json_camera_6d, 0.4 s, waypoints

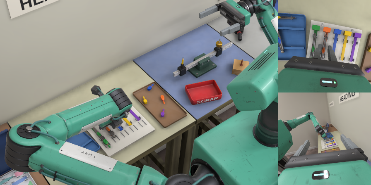R 254 -239 1496, -86 41 -29, -50 -61 62, 110. L -116 113 1547, -24 39 89, 81 -43 41, 23. Camera 2043, 0 -68 -73
{"right": {"position": [0.254, -0.239, 1.496], "rotation": [-0.080, -0.680, -0.729, -0.500, -0.606, 0.619], "gripper": 0.110}, "left": {"position": [-0.116, 0.113, 1.547], "rotation": [-0.539, -0.814, 0.215, 0.808, -0.428, 0.406], "gripper": 0.023}}

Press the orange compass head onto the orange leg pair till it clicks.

{"right": {"position": [0.255, -0.240, 1.496], "rotation": [-0.079, -0.679, -0.730, -0.500, -0.606, 0.618], "gripper": 0.110}, "left": {"position": [0.000, 0.038, 1.586], "rotation": [-0.364, -0.887, 0.283, 0.916, -0.287, 0.280], "gripper": 0.023}}
